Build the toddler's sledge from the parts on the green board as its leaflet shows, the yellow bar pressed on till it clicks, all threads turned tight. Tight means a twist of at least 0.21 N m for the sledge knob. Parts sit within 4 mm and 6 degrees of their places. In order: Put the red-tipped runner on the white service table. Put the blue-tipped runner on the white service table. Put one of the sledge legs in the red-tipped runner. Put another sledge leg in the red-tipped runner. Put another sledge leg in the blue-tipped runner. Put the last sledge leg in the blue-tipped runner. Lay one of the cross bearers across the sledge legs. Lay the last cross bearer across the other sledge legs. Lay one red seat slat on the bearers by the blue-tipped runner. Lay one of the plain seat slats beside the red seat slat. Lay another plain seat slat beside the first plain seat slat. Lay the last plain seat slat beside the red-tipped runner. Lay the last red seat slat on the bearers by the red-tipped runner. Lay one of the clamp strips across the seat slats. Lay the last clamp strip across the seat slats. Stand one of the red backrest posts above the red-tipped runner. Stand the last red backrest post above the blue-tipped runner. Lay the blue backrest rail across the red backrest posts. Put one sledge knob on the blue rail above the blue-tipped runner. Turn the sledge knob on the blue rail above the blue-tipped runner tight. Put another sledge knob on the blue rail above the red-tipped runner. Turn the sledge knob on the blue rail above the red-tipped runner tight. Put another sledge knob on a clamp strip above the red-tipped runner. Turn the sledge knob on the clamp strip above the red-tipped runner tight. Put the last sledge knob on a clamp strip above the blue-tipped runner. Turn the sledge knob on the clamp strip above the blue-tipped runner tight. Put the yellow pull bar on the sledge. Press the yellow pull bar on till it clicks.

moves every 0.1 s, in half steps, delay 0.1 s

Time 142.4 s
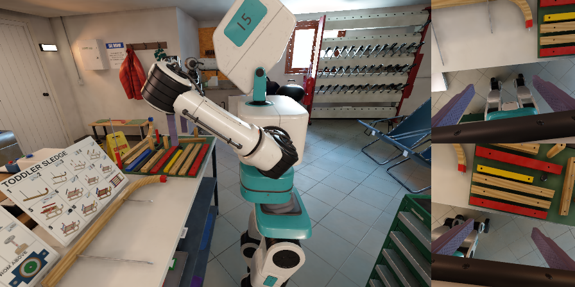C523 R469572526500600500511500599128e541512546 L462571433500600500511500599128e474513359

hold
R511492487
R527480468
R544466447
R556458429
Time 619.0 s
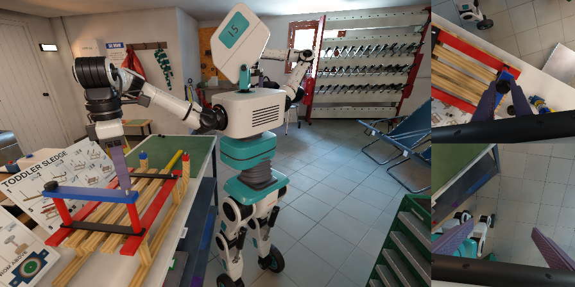C523 R559561582500600500582500557128e629506555 L440572357500600500546500411029e425516430

hold
L500500500
hold
hold
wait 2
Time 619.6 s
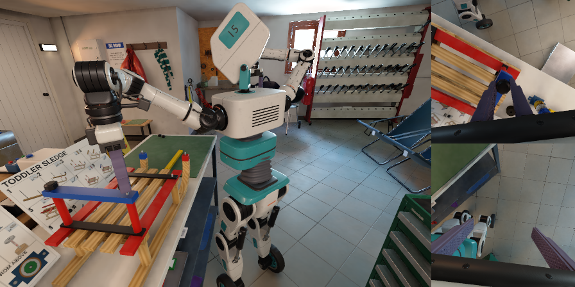C523 R559561582500600500582500557128e629506555 L440573356500600500546500411029e425517429

L502502499
L502504499
L502506499
L500508500
L500510500
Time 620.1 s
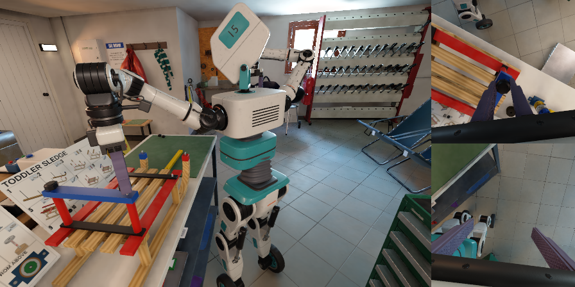C523 R559561582500600500582500557128e629506555 L440574356500600500546500411029e425517429

L500510500
L500510500
L499508498
L500508500
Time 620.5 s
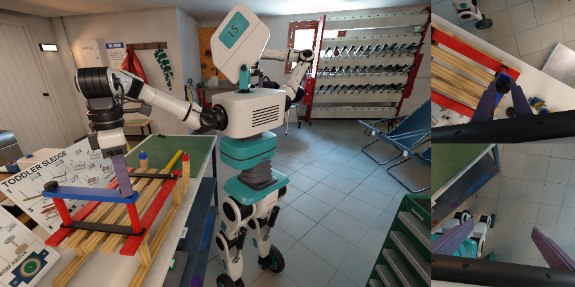C523 R559561582500600500582500557128e629506555 L440576356500600500546500411029e424518429

L498508501
hold
hold
L499504498500516500500
L499502498500536500500
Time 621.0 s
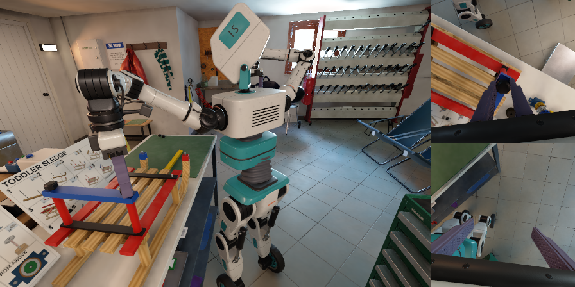C523 R559561582500600500582500557128e629506555 L440577356500600500545500411029e424518429

L498502501500566500500e515476509
L498502501500592500500
L498502501500602500500
L498502501500604500500e511482503
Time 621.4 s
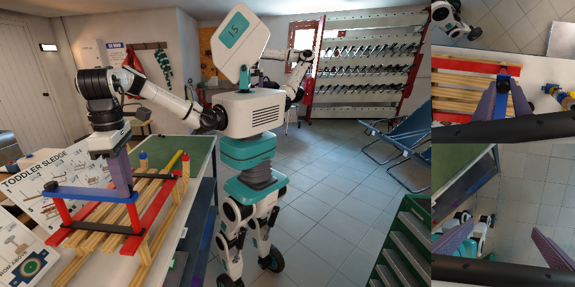C523 R559561582500600500582500557128e629506555 L440577356500600500500500400029e427514430

L498502501500604500500e502494501
L499502502500604500500e505494503
L499502502500604500500e501498502
L499502502500606500500e496504501
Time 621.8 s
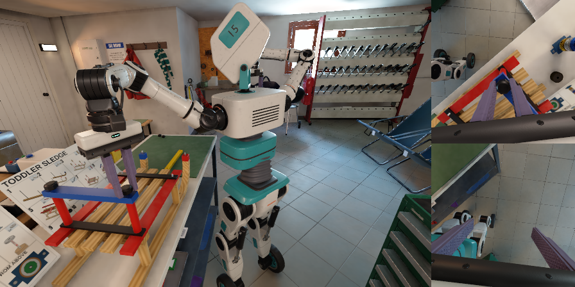C523 R559561581500600500582500557128e629506555 L440577356500600500428500430029e429511430

L501502502500606500500e501498502
L501502502500604500500e501500502
L501502504500604500500e497504503
L501502504500604500500e499500504
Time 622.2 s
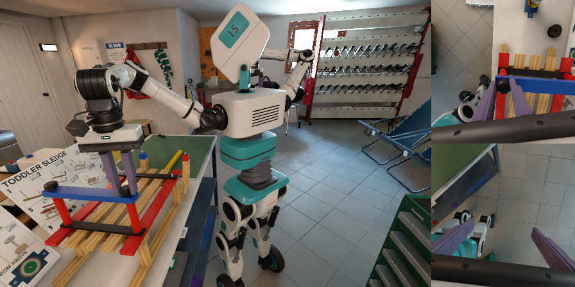C523 R559561582500600500582500557128e629506555 L440577356500600500400500504029e429511430

L501502504500604500500e499500502
L501502504500604500500e496504501
L501502504500604500500e501498502
L503502503500604500500e501500502
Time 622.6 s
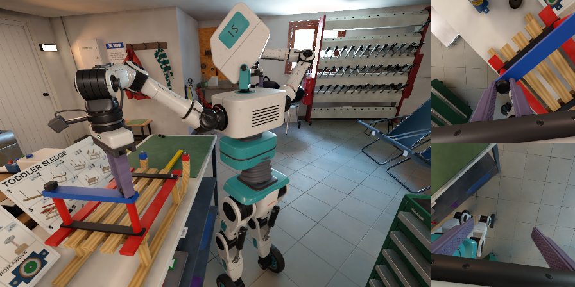C523 R559561582500600500582500557128e629506555 L440577356500600500434500575029e428511430

L502502501500604500500e496504501
L502502501500604500500e501498502
L502502501500604500500e501500502
L502502501500604500500e502498501
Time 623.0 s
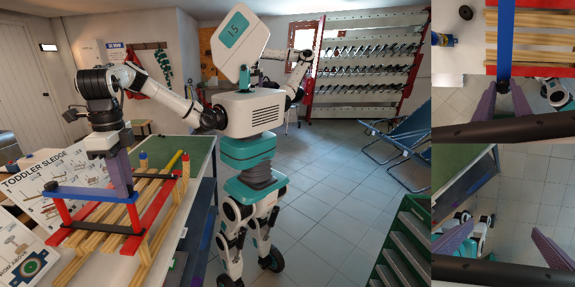C523 R559561582500600500582500557128e629506555 L440577356500600500508500600029e429511430

L502502499499604498500e502496501
L502502499499604498500
L502502499500604500500
L502502499500598500500e542456503
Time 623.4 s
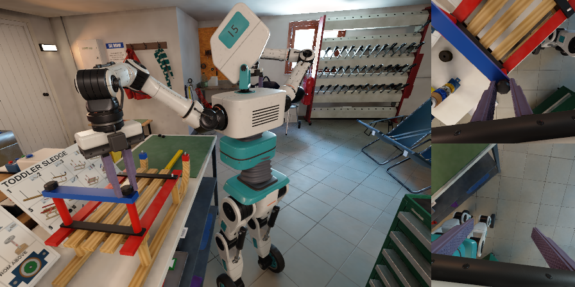C523 R559561582500600500582500557128e629506555 L440577356500600500577500563029e430509431

L501502498500560500500
L501502498500520500500e516486500
hold
hold
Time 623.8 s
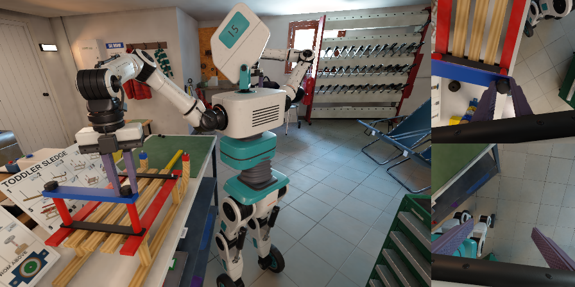C523 R559561582500600500582500557128e629506555 L440577356500600500598500521029e437503431

L499500498500500500500
hold
hold
hold
L500500500500500500500
hold
hold
hold
L500500500500500500510
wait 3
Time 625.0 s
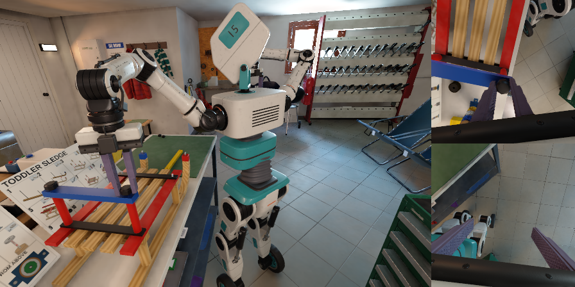C523 R559561582500600500582500557128e629506555 L440577356500600500598500520029e437502431

hold
hold
hold
L499502498500468500500
L499502498500422500500
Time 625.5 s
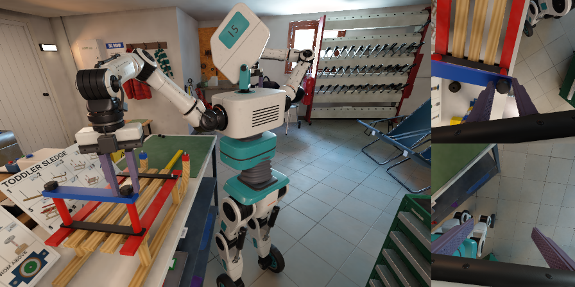C523 R559561582500600500582500557128e629506555 L440577356500600500598500520039e437502431

L500502500500396500500
L500500500500392500500
L500500500500392500500
L500500500500390500500e476534494
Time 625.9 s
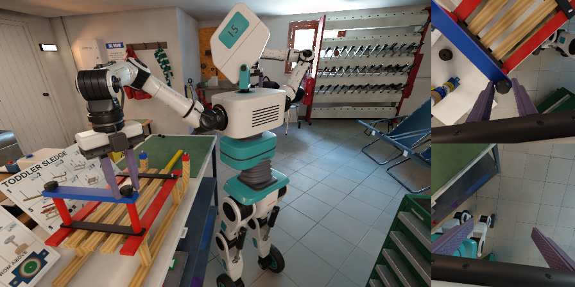C523 R559561582500600500582500557128e629506555 L440577356500600500561500579039e430510431

L500502500500390500500
L500500500500392500500
L500500500501392502500
L500500500501390502500
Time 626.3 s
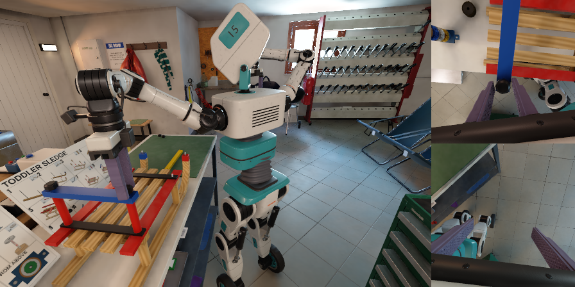C523 R559561582500600500582500557128e629507555 L440577356500600499482501598039e424518430

L500500500501390502500
L499500498500392500500
L500502500502392499500e498506494
L500502500501390502500e502494499
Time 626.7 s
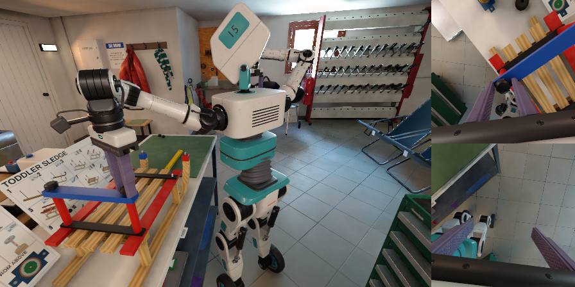C523 R559561582500600500582500557128e629507555 L440577356500600499414501551039e420526427

L500500500501390502500e502492501
L500500500500390500500e499502498
L500500500500392500500e502498499
L500500500500392500500e499502498
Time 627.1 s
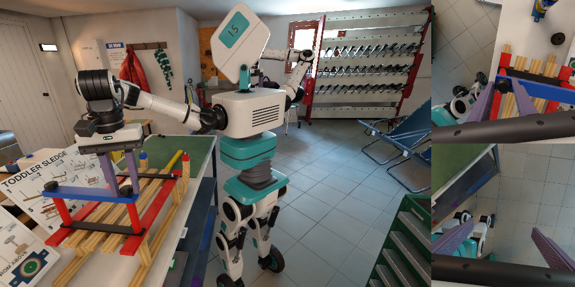C523 R559561582500600500582500557128e629506555 L440577356500600500405500470039e420525427

L500498500501390502500e500500500
L500500500500390500500e499502498
L500500500500390500500e501498502
L500500500500390500500e500502500
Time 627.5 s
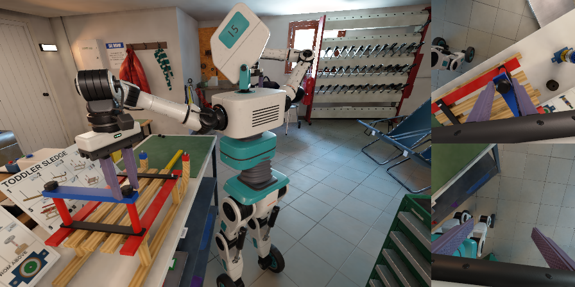C523 R559561582500600500582500557128e629506555 L440577356500600500459500409039e420525427

L500500500500390500500e501498502
L499500498498392501500e498502501
L500500500498392501500e501498502
L500500500500390500483e500502500
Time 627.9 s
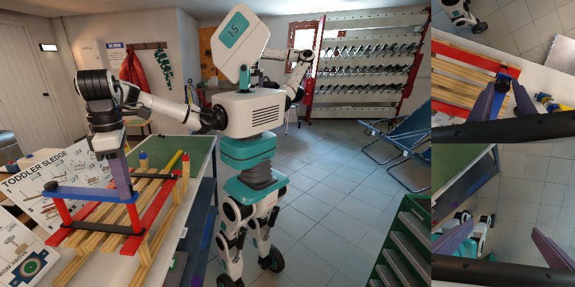C523 R559561582500600500582500557128e629506555 L440577356500600500541500409039e420525427

L500500500501420502500e500500500
L500500500500466500500
L500500500500492500500
hold
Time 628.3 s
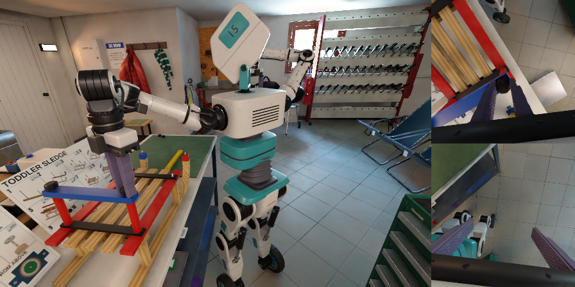C523 R559561582500600500582500557128e629506555 L440577356500600500584500446029e420525427

hold
L500500500500544500492
L500500500500588500500e511474510
L500500500500602500500
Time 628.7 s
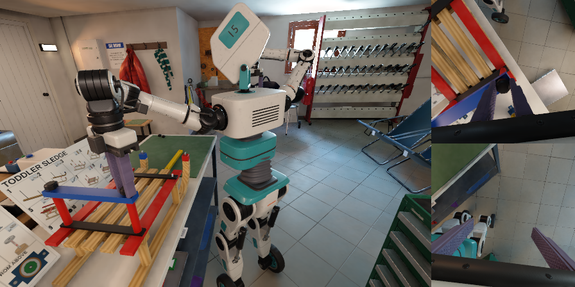C523 R559561582500600500582500557128e629506555 L440577356500600500576500436029e421525427

L500500500500602500500
L500500500500602500500e519466509
L500500500500596500500
L500500500500572500500
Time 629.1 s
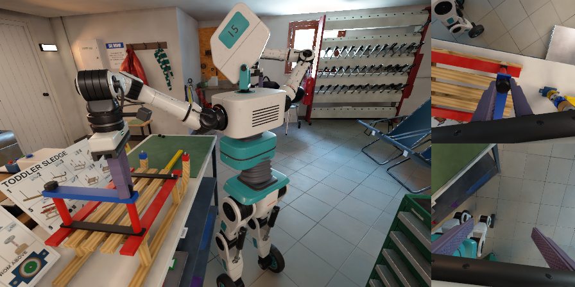C523 R559561582500600500582500557128e629506555 L440577356500600500508500400029e424517429

L499500498500546500500
L499500498500536500500e511484503
L499500498500534500500
L499500498500532500500
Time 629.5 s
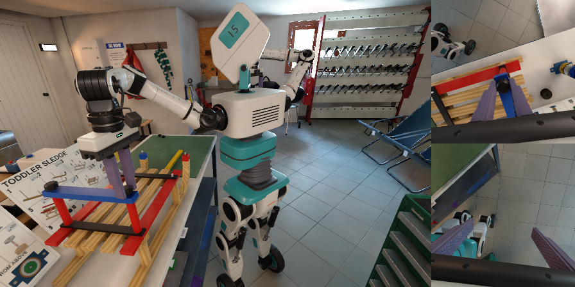C523 R559561582500600500582500557128e629506555 L440577356500600500465500406029e427513430

L499500498500538500500
L499500498500562500500e501498502
L499500498500588500500e496504501
L499500498500600500500e502498501
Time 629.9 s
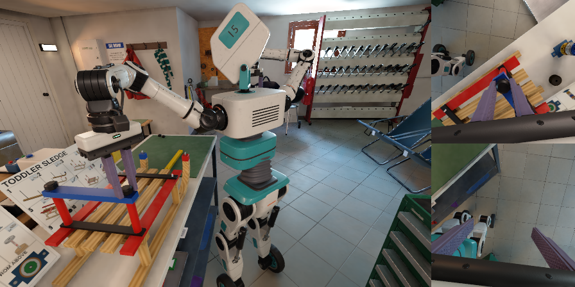C523 R559561582500600500582500557128e629506555 L440577356500600500435500424029e428512430

L499500498498596501500e499502502
L499500498500572500500
L499500498500548500500
L499500498498536501500
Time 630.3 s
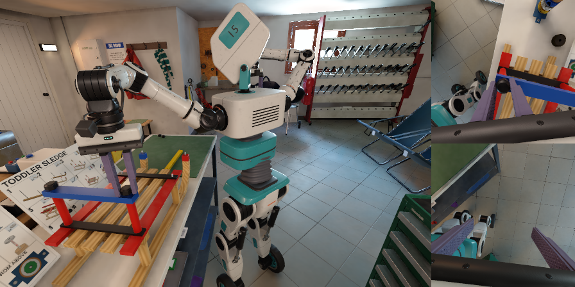C523 R559561582500600500582500557128e629506555 L440577356500600500402500482029e429511430

L499500498500534500500e496504501
L499500498500534500500e489512499
L499500498498538501500
L499500498500562500500e498502501
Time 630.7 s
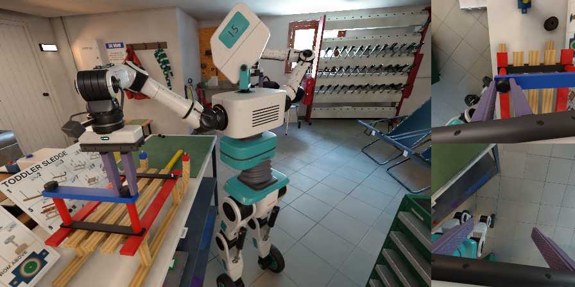C523 R559561582500600500582500557128e629506555 L440577356500600500400500509029e428512430

L499500498500582500500
L499500498498570501500e501500502
L499500498498548501500e492510500
L499500498500536500500
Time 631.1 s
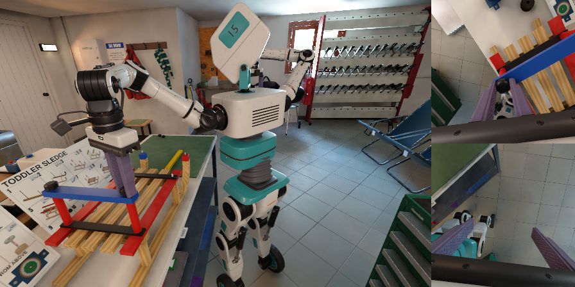C523 R559561582500600500582500557128e629506555 L440577356500600500418500557029e429511430

L499500498500532500500
L499500498498532501500
L499500498498538501500e499502502
L499500498500562500500e496506499
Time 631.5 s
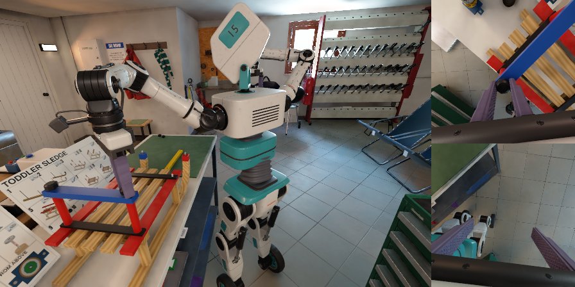C523 R559561582500600500582500557128e629506555 L440577356500600500436500577029e429511430

L499500498500588500500e498504501
L499500498498600501500e499502502
L499500498500602500500e502496501
L498500499500602500500e500498500
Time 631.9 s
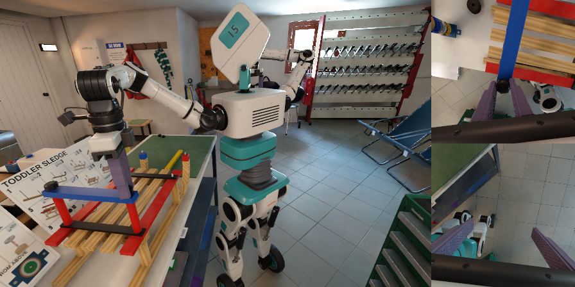C523 R559561582500600500582500557128e629507555 L440577356500600500491500600029e428512430

L499500498498598501500
L500500500500572500500
L500500500500546500500
L500500500500536500500
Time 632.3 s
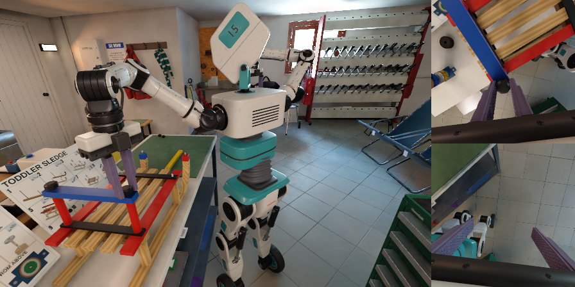C523 R559561582500600500582500557128e629506555 L440577356500600500557500582029e430509430

L500500500500534500500
L500500500500534500500
L500500500500538500500
L500500500500562500500
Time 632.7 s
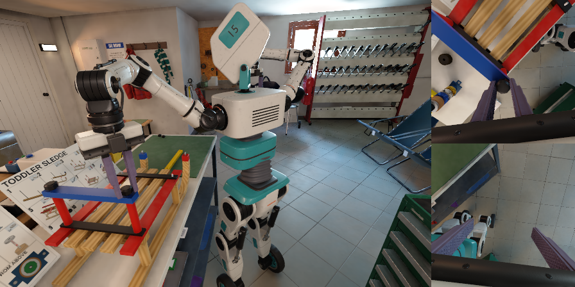C523 R559561582500600500582500557128e629506555 L440577356500600500577500564029e432507431

L500500500500580500500
L500500500500554500500
L500500500500518500500
hold
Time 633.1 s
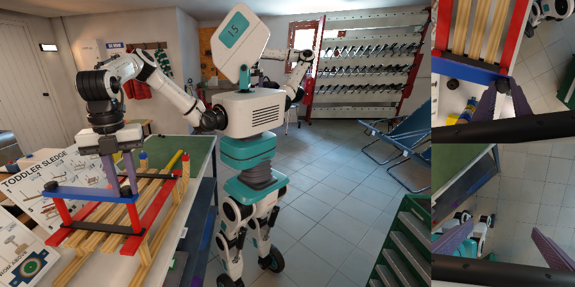C523 R559561582500600500582500557128e629506555 L440577356500600500597500523029e437502431

hold
L500500500500500500510
hold
hold
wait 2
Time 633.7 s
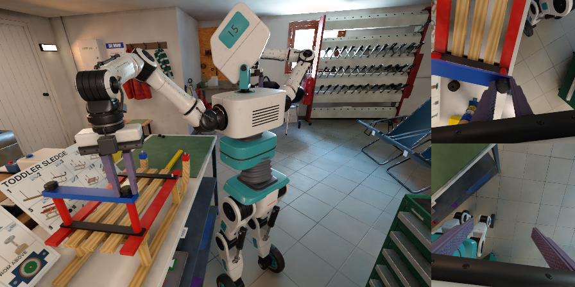C523 R559561582500600500582500557128e629506555 L440577356500600500598500522030e437502431

hold
L500500500500492500500
L500500500500454500500
L500500500500412500500
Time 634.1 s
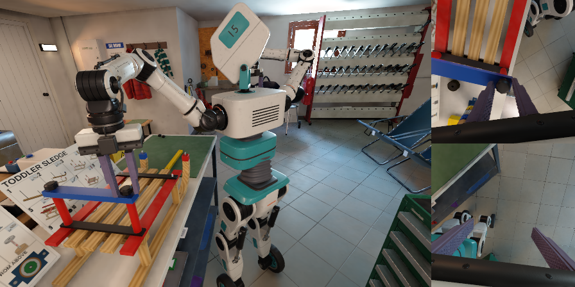C523 R559561582500600500582500557128e629506555 L440577356500600500597500524039e437502431

L500500500500394500500
L500500500500390500500
L500500500501390502500
L500500500501392502500
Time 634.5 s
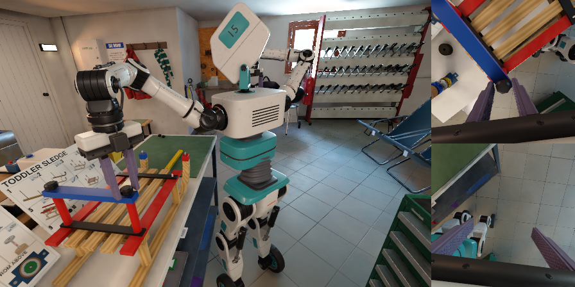C523 R559561582500600500582500557128e629506555 L440577356500600500554500584039e429511430

L500500500500392500500
L500500500500390500500
L498500501500390500500
L500500500502392501500e487528491
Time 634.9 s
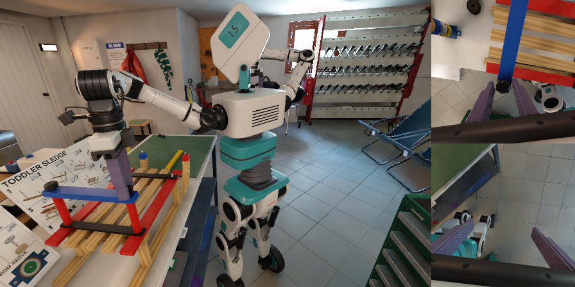C523 R559561582500600500582500557128e629506555 L440577356500600499463501593039e422521429

L500500500501392502500
L500500500500390500500e492520492
L500500500500390500500e499506496
L501500502501392502500e499502498
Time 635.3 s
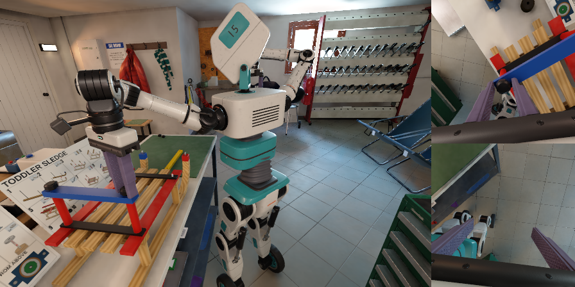C523 R559561582500600500582500557128e629506555 L440577356500600499410501544039e420525427

L501498502501392502500e502496499
L500500500500390500500e501498498
L500500500500390500500e500500500
L500500500500390500500e499502498
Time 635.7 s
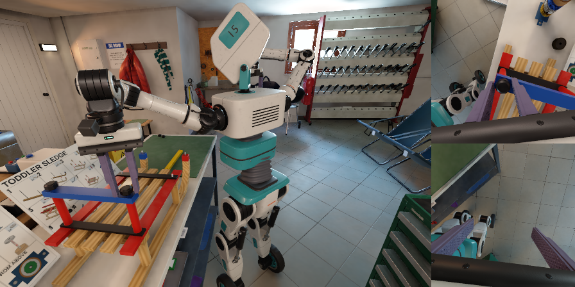C523 R559561582500600500582500557128e629506555 L440577356500600500408500462039e420525427

L500500500501390502500e502498499
L500500500501392502500e502494501
L500500500500392500500e500498500
L500500500500390500500e501498502
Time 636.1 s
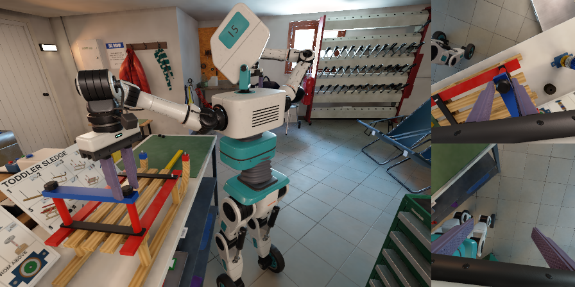C523 R559561582500600500582500557128e629506555 L440577356500600500467500406039e421525427

L500500500500390500500e500502500
L500498500500390500500e500500500
L499500498500390500500e499502498
L500500500500400500483e498502501
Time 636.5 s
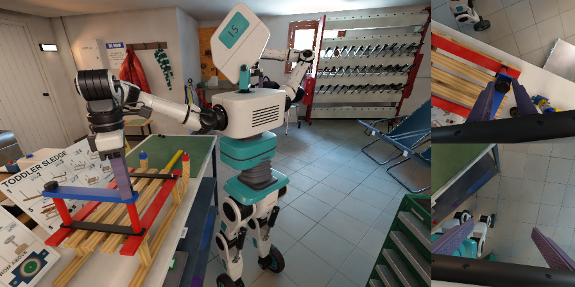C523 R559561582500600500582500557128e629506555 L440577356500600500549500413039e421525427

L500500500500438500500
hold
hold
hold
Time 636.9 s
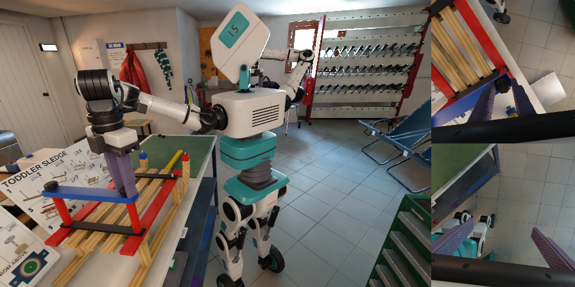C523 R559561582500600500582500557128e629506555 L440577356500600500584500446029e420526426

hold
L500500500498500501492
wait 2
L500500500500542500500e508482506
L500500500500586500500
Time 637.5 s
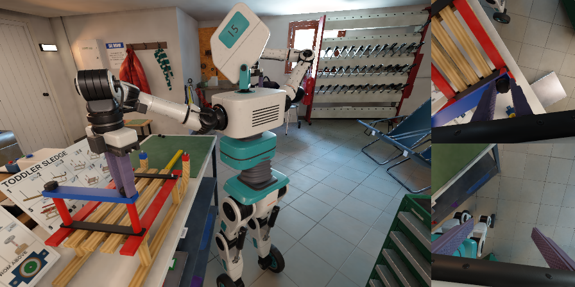C523 R559561582500600500582500557128e629506555 L440577356500600500582500442029e420526427

L500500500498602501500
L500500500500602500500e517468510
L500500500500602500500
L500500500498602501500
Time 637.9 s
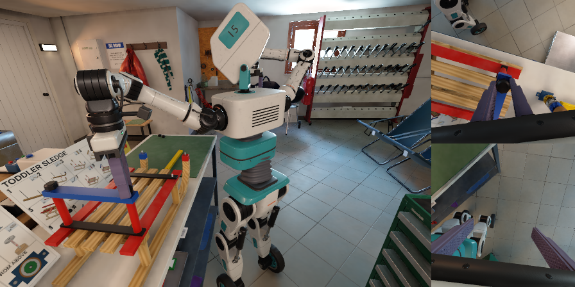C523 R559561582500600500582500557128e629506555 L440577356500600500518500402029e424519429

L500500500500600500500e523464508
L500500500500600500500
L499500498500602500500e511484503
L499500498500602500500e500500500
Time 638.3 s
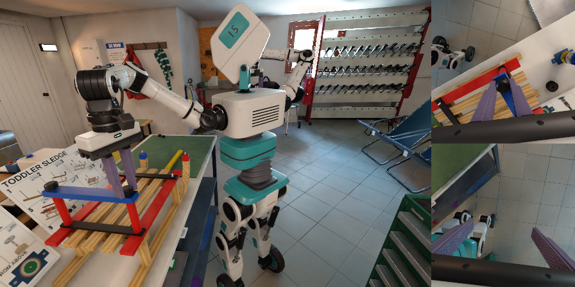C523 R559561582500600500582500557128e629506555 L440577356500600500443500417029e428512430

L499500498500602500500e502498501
L499500498500602500500e500500500
L499500498500602500500e496506499
L499500498500600500500e500500500
